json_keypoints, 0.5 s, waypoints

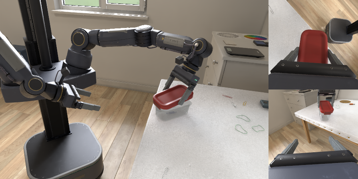R 460 91 850, 4 88 -47, 100 -5 0, 110. L 587 407 853, -8 -46 -89, -100 3 7, 97. Camera 1131 -119 1273, -75 46 -47, 51 86 3
{"right": {"points": [455.3, -14.5, 906.2, 395.6, 94.3, 849.6, 525.3, 88.2, 850.1]}, "left": {"points": [596.1, 461.6, 959.7, 528.8, 408.6, 857.4, 645.3, 405.2, 849.2]}}

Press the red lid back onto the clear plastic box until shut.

{"right": {"points": [455.6, -14.6, 906.1, 395.9, 94.2, 849.5, 525.5, 88.2, 849.9]}, "left": {"points": [594.4, 467.6, 939.1, 532.1, 414.4, 836.3, 638.8, 411.4, 828.9]}}
